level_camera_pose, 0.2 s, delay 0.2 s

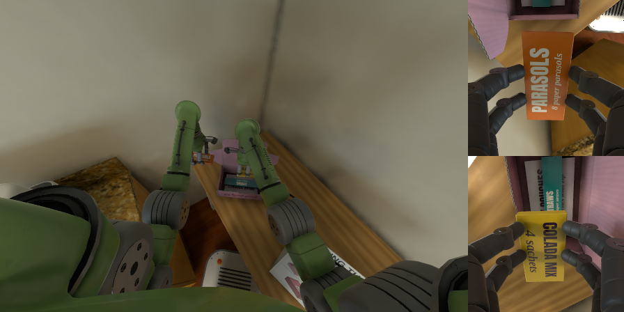R 50 638 396, 1 100 0, 15 0 99, 39, tips 19 -30 146, 18 25 146, -18 25 146, -18 -32 147. L -155 588 427, 0 100 0, -15 0 -99, 45, tips 19 31 146, 18 -30 146, -18 -30 146, -18 31 146. Base. Camera 853, 0 81 59, 100 0 0
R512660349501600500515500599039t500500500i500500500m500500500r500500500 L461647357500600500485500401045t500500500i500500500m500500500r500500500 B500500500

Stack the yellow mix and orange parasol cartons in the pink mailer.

R512659349501600500515500599025t500505499i500489497m500487496r500518496 L461647357500600500485500401030t500491498i500515496m500515496r500485496 B502503504
